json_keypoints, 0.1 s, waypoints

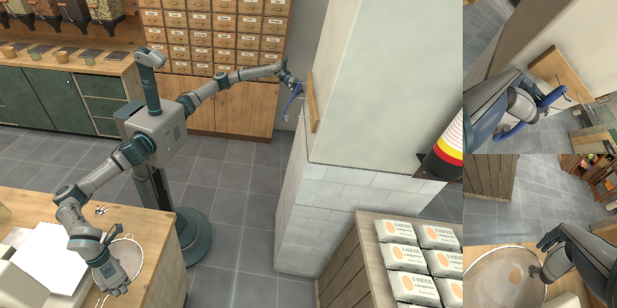R 328 -609 1019, -24 16 -96, 88 -39 -29, 40, tips 15 20 122, 21 75 123, 4 75 123, -13 75 119, -28 77 107. L 607 445 1249, 22 -97 -7, -95 -23 23, 13, tips 15 -32 123, 21 -59 122, 3 -60 123, -13 -57 120, -28 -56 107. Camera 784 -766 1897, -29 67 -68, 91 42 2
{"right": {"points": [356.7, -628.6, 1133.7, 301.8, -597.3, 1027.4, 354.2, -620.3, 1010.3], "thumb": [15.2, 20.1, 122.1], "index": [20.9, 75.1, 123.2], "middle": [4.4, 74.8, 123.1], "ring": [-12.7, 75.0, 119.0], "little": [-27.6, 77.1, 107.3]}, "left": {"points": [580.8, 561.7, 1258.2, 591.2, 441.1, 1253.1, 622.1, 448.5, 1245.7], "thumb": [14.7, -32.1, 122.9], "index": [21.1, -59.4, 122.2], "middle": [3.3, -60.0, 122.9], "ring": [-12.6, -57.4, 119.6], "little": [-27.9, -56.4, 107.4]}}

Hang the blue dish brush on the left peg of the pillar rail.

{"right": {"points": [357.0, -628.1, 1134.0, 301.4, -597.2, 1027.8, 354.6, -620.3, 1010.5], "thumb": [15.3, 20.4, 122.1], "index": [21.0, 75.3, 123.4], "little": [-27.6, 77.3, 107.1]}, "left": {"points": [580.9, 560.8, 1258.8, 586.8, 439.1, 1255.1, 626.8, 448.8, 1244.8], "thumb": [14.8, -26.4, 123.0], "index": [21.1, -64.9, 123.3], "middle": [3.3, -66.2, 123.0], "ring": [-12.8, -61.7, 119.7], "little": [-27.8, -62.5, 107.5]}}
